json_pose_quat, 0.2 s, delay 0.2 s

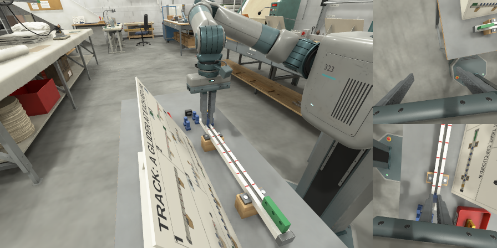R 503 -121 81, 0 0 -100, 100 5 -1, 11. L 348 492 240, 0 0 -100, 0 -100 0, 128. Base. Camera 686 381 416, -18 -82 -55, -97 23 -3
{"right": {"position": [0.503, -0.121, 0.081], "rotation": [0.001, -0.689, -0.725, 0.003], "gripper": 0.011}, "left": {"position": [0.348, 0.492, 0.240], "rotation": [0.000, 1.000, 0.000, -0.001], "gripper": 0.128}, "base": [0.000, 0.000, 0.000]}

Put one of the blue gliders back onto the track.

{"right": {"position": [0.497, -0.007, 0.082], "rotation": [0.002, -0.689, -0.725, 0.000], "gripper": 0.000}, "left": {"position": [0.348, 0.493, 0.239]}}
